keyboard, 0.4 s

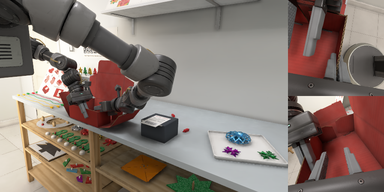R -224 280 936, -74 29 60, 66 15 74, 37. L -277 302 886, 43 84 -35, -62 -1 -79, 3. Base. Camera 1149, 0 22 97, 100 -1 0

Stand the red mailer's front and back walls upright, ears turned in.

R> a4 f5 s4 k6 e2 j5 L> x2
